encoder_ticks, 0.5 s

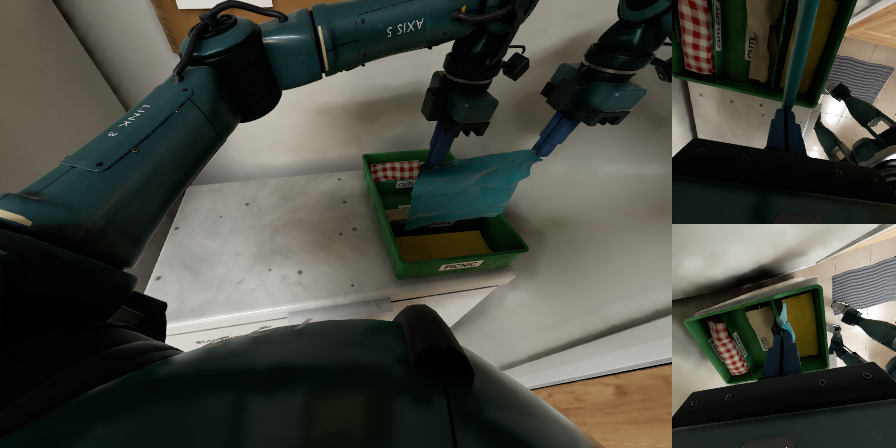R joints 99 29 -81 60 90 -103 -82, 591 -221 277, 4 2 -100, -91 -41 -4, 2. L joints 101 3 -84 67 -85 100 0, 502 -32 273, 4 1 -100, -91 -42 -4, 2. Torso joints 434. Base. Camera 103 24 509, 62 20 -75, 31 -95 0
3173,2376,1124,2734,3071,879,1114,2,3202,2080,1094,2809,1087,3190,2045,2,434,0,0,2048

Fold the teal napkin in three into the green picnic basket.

3128,2374,1106,2746,3059,910,1123,5,3150,2099,1076,2829,1075,3153,2039,5,434,0,0,2048
